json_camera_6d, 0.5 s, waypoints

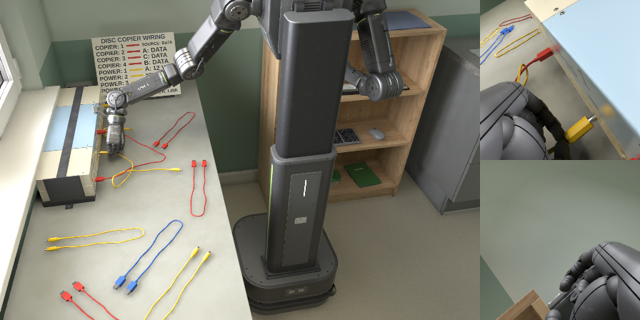R 246 -451 1775, -43 -8 90, -46 -84 -29, 12, tips 14 22 90, 14 57 91, 5 36 62, -8 33 56, -18 33 50. L -481 -21 1578, -25 79 55, -22 -60 77, 0, tips 13 -32 91, 16 -44 92, 6 -38 54, -9 -36 48, -18 -35 43. Base. Camera 1783, 1 -79 -62
{"right": {"position": [0.246, -0.451, 1.775], "rotation": [-0.781, 0.538, -0.319, -0.458, -0.839, -0.293], "gripper": 0.012, "thumb": [0.014, 0.022, 0.090], "index": [0.014, 0.057, 0.091], "middle": [0.005, 0.036, 0.062], "ring": [-0.008, 0.033, 0.056], "little": [-0.018, 0.033, 0.050]}, "left": {"position": [-0.481, -0.021, 1.578], "rotation": [-0.943, -0.074, -0.324, -0.217, -0.603, 0.768], "gripper": 0.000, "thumb": [0.013, -0.032, 0.091], "index": [0.016, -0.044, 0.092], "middle": [0.006, -0.038, 0.054], "ring": [-0.009, -0.036, 0.048], "little": [-0.018, -0.035, 0.043]}, "base": [0.000, 0.000, 0.000]}

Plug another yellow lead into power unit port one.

{"right": {"position": [0.245, -0.451, 1.775], "rotation": [-0.783, 0.534, -0.319, -0.455, -0.841, -0.292], "gripper": 0.013, "thumb": [0.014, 0.022, 0.091], "index": [0.015, 0.056, 0.092], "middle": [0.005, 0.036, 0.063], "ring": [-0.008, 0.033, 0.056], "little": [-0.018, 0.033, 0.050]}, "left": {"position": [-0.484, -0.028, 1.569], "rotation": [-0.945, -0.083, -0.318, -0.205, -0.605, 0.769], "gripper": 0.000, "thumb": [0.018, -0.050, 0.080], "index": [0.020, -0.028, 0.079], "middle": [0.006, -0.038, 0.053], "ring": [-0.009, -0.036, 0.048], "little": [-0.018, -0.035, 0.044]}, "base": [0.000, 0.000, 0.000]}
